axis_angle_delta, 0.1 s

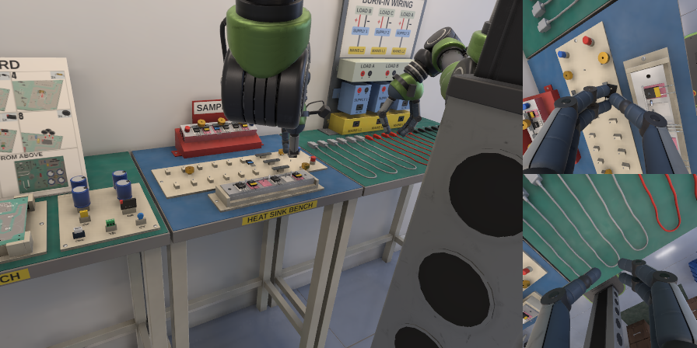R 392 -410 113, 0 0 -100, -50 -87 0, 24, tips 0 -21 146, 12 20 147, -12 20 147. L 434 -88 75, 31 -26 -91, -85 35 -40, 0, tips 0 8 145, 12 -9 147, -12 -4 145. Base. Camera -227 386 392, 77 -46 -43, -48 -87 7

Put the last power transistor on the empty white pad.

right position: 0.0 0.0 0.0; gripper: 2.4; thumb: 0.0 -0.1 0.0; index: 0.0 0.0 0.0; middle: 0.0 0.0 0.0
left position: -1.3 0.9 -0.1; rotation: -0.12 0.40 0.91 27.0; thumb: 0.0 -0.5 -0.2; index: 0.0 0.6 -0.3; middle: 0.0 0.0 0.0
base: 0.0 0.0 0.0
